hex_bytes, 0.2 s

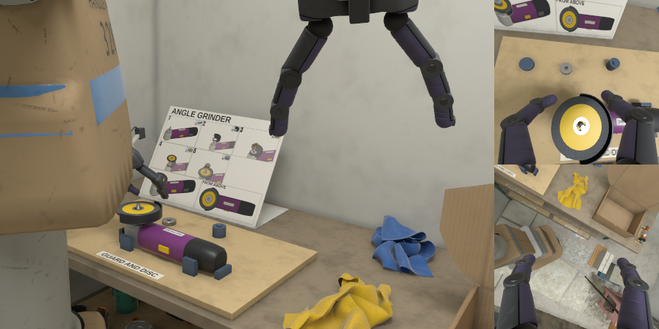R 105 81 466, 17 93 32, 98 -13 -17, 126, tips 0 -74 146, 0 74 147. L -220 405 1175, 39 83 39, 84 -15 -52, 68, tips 0 47 146, 0 -38 140. Base. Camera 1316, 1 27 96, 100 -4 0

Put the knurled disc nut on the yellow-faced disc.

8047FD8008008008000008008008008008008008A97A597889E7707F893B8007AE7AA80082F7D3800800800
